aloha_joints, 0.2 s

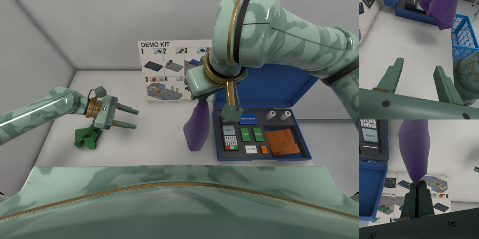R joints 77 25 -69 135 127 -139 -47, 322 -61 363, 25 10 -96, -38 93 0, 2. L joints 27 63 -53 111 126 -56 -61, 342 175 190, 0 -81 -58, -100 0 0, 51. Torso joints 453. Base. Head 0 63. Camera 96 0 670, 45 0 -89, 0 -100 0
[0.469, 1.106, -0.925, 1.931, 2.204, -0.981, -1.061, 0.46, 1.344, 0.436, -1.200, 2.358, 2.208, -2.421, -0.825, 0.02, 0.453, 0.000, 0.000, 0.000, -0.001, 1.100]

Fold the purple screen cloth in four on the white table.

[0.469, 1.106, -0.925, 1.930, 2.204, -0.981, -1.061, 0.46, 1.278, 0.450, -1.131, 2.366, 2.215, -2.441, -1.015, 0.04, 0.453, 0.000, 0.000, 0.000, -0.002, 1.100]
